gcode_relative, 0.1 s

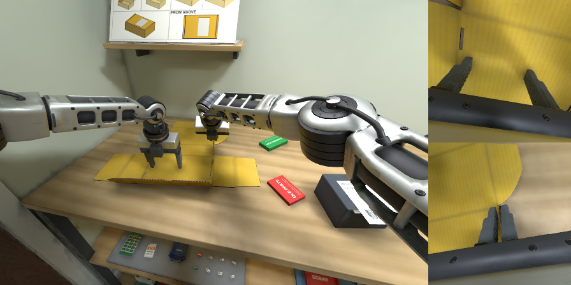R 675 1 851, 54 -3 -84, -6 -100 0, 7. L 565 162 816, 13 -1 -99, -5 -100 0, 83. Base. Head 0 34. Camera 126 -1 1198, 83 0 -56, 0 -100 0

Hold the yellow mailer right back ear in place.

T1 G91 G1 X0.3 Y-0.1 Z-0.3 A0.0 B0.0 C0.0 S2.0
T2 G91 G1 X0.0 Y0.0 Z0.0 A0.0 B0.0 C0.0 S84.0
